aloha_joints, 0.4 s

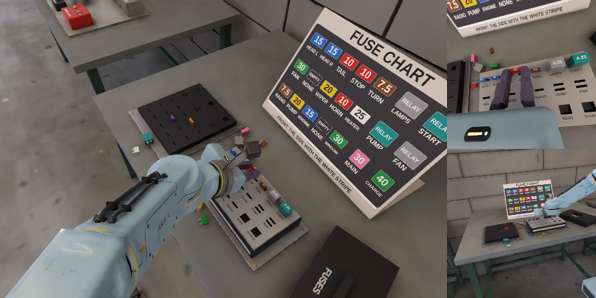R joints -66 15 -20 112 -92 43 -78, 505 310 83, 87 -2 -50, -3 -100 -1, 18. Torso joints 312. Base. Camera 253 67 585, 37 51 -78, 82 -57 2
[-1.145, 0.262, -0.356, 1.963, -1.610, 0.747, -1.366, 0.24, 0.312, 0.000, 0.000, 0.000]

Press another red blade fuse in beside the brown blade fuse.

[-1.145, 0.273, -0.370, 2.006, -1.730, 0.714, -1.233, 0.13, 0.312, 0.000, 0.000, 0.000]
